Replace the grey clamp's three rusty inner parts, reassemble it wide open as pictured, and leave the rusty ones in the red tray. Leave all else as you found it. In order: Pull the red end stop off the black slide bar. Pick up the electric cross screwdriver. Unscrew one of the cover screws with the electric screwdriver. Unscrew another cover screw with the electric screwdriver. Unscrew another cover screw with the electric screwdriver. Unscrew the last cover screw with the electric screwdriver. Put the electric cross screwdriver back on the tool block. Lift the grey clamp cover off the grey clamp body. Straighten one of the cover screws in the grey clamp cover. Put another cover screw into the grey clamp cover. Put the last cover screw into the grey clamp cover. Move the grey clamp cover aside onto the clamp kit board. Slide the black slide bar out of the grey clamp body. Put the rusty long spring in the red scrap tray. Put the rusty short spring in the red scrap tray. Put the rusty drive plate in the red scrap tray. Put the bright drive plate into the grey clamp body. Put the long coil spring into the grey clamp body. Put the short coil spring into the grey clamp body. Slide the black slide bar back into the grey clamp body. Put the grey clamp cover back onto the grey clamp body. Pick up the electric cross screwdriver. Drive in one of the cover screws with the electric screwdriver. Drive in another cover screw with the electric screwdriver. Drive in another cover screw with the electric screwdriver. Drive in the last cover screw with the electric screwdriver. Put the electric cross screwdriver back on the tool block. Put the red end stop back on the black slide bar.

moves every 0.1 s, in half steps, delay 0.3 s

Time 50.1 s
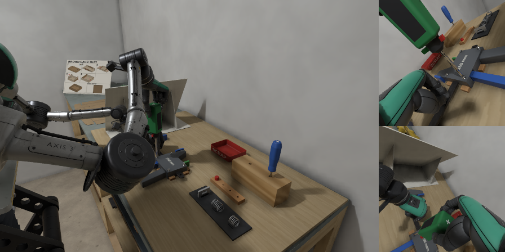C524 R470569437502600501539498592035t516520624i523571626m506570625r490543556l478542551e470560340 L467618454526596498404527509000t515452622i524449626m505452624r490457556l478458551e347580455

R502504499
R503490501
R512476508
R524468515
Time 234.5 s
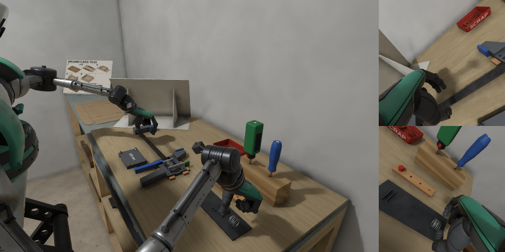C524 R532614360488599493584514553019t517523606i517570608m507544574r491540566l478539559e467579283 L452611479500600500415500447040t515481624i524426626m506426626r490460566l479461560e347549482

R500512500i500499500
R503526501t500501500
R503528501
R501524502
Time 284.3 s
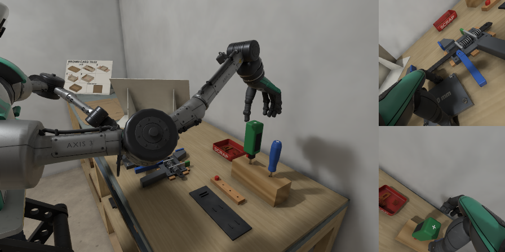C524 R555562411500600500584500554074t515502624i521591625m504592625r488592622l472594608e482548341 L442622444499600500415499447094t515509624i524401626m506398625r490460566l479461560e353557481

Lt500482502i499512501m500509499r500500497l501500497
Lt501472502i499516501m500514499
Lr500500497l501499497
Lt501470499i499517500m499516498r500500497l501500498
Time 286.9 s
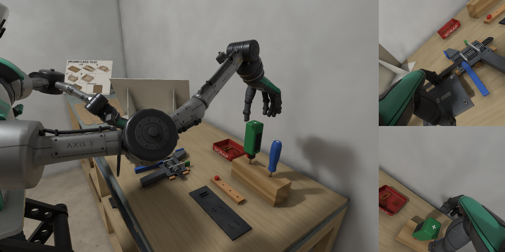C524 R555562411500600500584500554074t515502624i521591625m504592625r488592622l472594608e482548341 L445609442499600500415499447076t515500626i523409626m506408625r490457556l478458551e354552482

L583504470t500471500m500515499e587504474
L583504470e583506470
L582504468e577508466
L575508471500500500500e570510465
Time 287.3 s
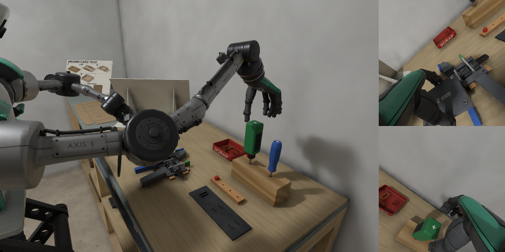C524 R556562411500600500584500554074t515502624i521591625m504592625r488592622l472594608e482548341 L462608436499600500415499447076t515500626i523409626m506408625r490457556l478458551e373554479

L562510477e554508469
L538518487e530510480
L517524495499500498500e511510491
L504518498
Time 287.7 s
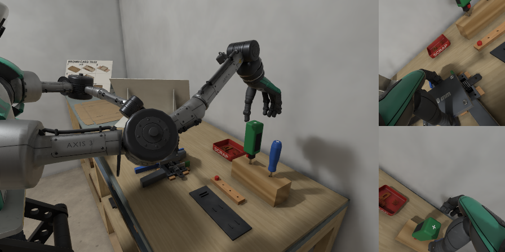C524 R556562411500600500584500554074t515502624i521591625m504592625r488592622l472594608e482548341 L478609430498600500415498447076t514500626i524409626m506408626r490457556l478458551e389555472

hold
hold
hold
L504496498505500506500
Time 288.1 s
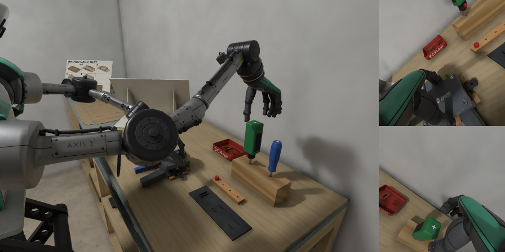C524 R555562411500600500584500554074t515502624i521591625m504592625r488592622l472594608e482548341 L482613429498600499415498447076t514500626i524409626m506408626r490457556l478458551e394557469

L507494497511500515500
L511492495512498517500
L511494495511498515500t502472500i499517500m500515498
L507500497507500510500
L502508499
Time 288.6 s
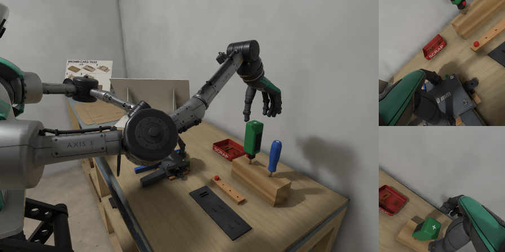C524 R555562411500600500584500554074t515502624i521591625m504592625r488592622l472594608e482548341 L483613429494600503415496447076t514500626i524409626m506408626r490457556l478458551e397556467

L498512501
L498510501
L497504503
L497500503
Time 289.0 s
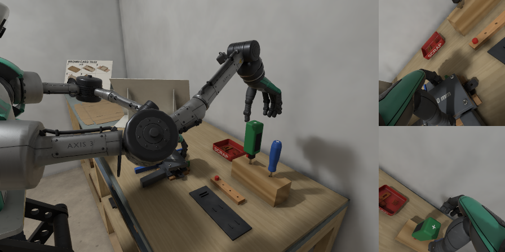C524 R556562411500600500584500554074t515502624i521591625m504592625r488592622l472594608e482548341 L484613428486599508416492446076t515500626i524409626m507408625r490457556l478458551e401555463

L495500504
L496500506
L497502503491498495500
L498504501485498491500
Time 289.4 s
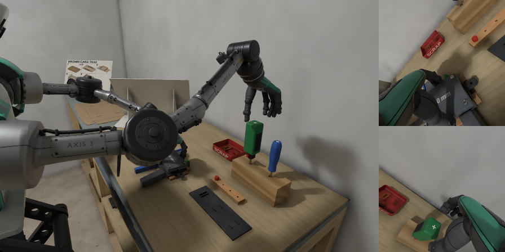C524 R555562411500600500584500554074t515502624i521591625m504592625r488592622l472594608e482548341 L484614429486599508416492446076t515500626i524409626m507408625r490457556l478458551e401556464

L497504499484498489500
L498504501488498492500
L501502502491498495500
L503502503
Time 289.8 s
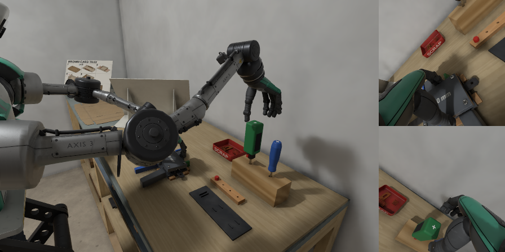C524 R556562411500600500584500554074t515502624i521591625m504592625r488592622l472594608e482548341 L483615429489599502416492446076t515500626i524409626m507408625r490457556l478458551e398557465

hold
L503500501
L501502502505500496500
L500504500507500490500
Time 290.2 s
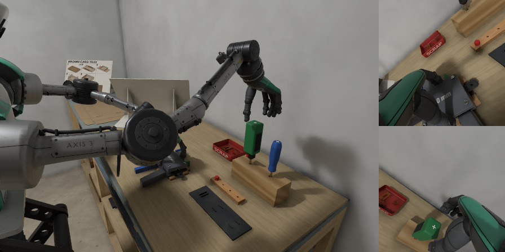C524 R555562411500600500584500554074t515502624i521591625m504592625r488592622l472594608e482548341 L484616429493600496417492445076t515500626i524409626m507409625r490457556l478458551e395559467

L497504499508500488500
L497504499506502489500e494498505
L497502499503502492500
hold
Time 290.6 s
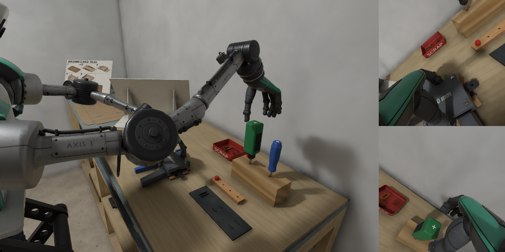C524 R555562411500600500584500554074t515502624i521591625m504592625r488592622l472594608e482548341 L484616429496600498416496445076t515501625i524409626m506409625r490457556l478458551e395559467

L499502498
L499502498
hold
hold
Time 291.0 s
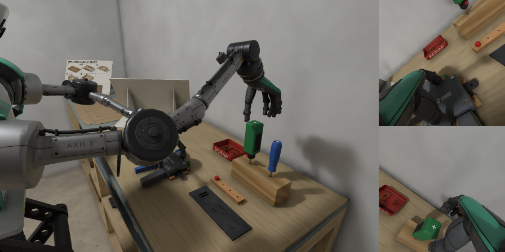C524 R555562411500600500584500554074t515502624i521591625m504592625r488592622l472594608e482548341 L484617429502600501416502446076t515501625i524409626m507409625r490457556l478458551e394559468

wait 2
L499500498
L498500496
L498500496
L498500496500502500500
L498502496500504500500
L498502496500504500500t501472500m500513499
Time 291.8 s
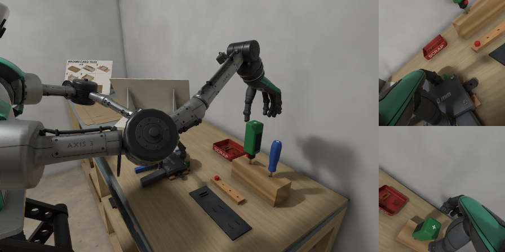C524 R556562411500600500584500554074t515502624i521591625m504592625r488592622l472594608e482548341 L484618429502600501416502446076t515501625i524409626m507409625r490457556l478458551e394560468

L499502498502504499500
L497502499
L497502499
L497504499
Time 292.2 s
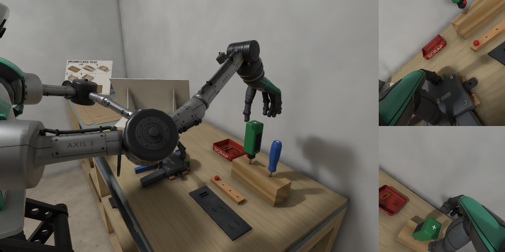C524 R555562411500600500584500554074t515502624i521591625m504592625r488592622l472594608e482548341 L483618429502600501415502447076t515501625i523409626m506409625r490457556l478458551e394560468

L500504500t499473500m500514499
L500502500500498500500
hold
hold
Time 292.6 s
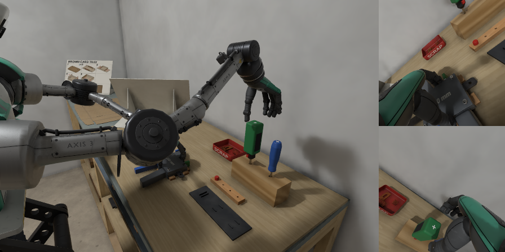C524 R556562411500600500584500554074t515502624i521591625m504592625r488592622l472594608e482548341 L483619429502600502415503448076t516500626i523409626m506409625r490457556l478458551e393560468

L499498498t499479500i500513500m500510499
L498496501t500493501i500504500m500503500
L500496500498498501500t500501500i500499500m500499500
Lt500501500i500499500m500499500
L499496498500500500500t500501500i500498500m500498500
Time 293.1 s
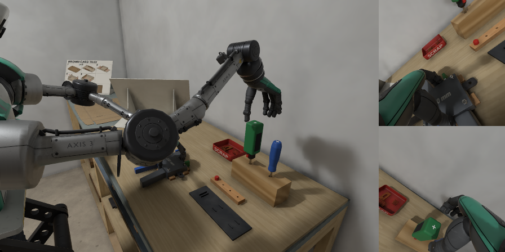C524 R556562411500600500584500554074t515502624i521591625m504592625r488592622l472594608e482548341 L483619429502600502415503447077t515501625i524409626m506409626r490457556l478458551e394560468

Lt500501500i500498500m500498500
Lt501506499i500493500m500493500r500501501l500501501
Lt500507499i500495501m500491500r500501502l500501504
Lt500506499i500495500r500502506l500501503
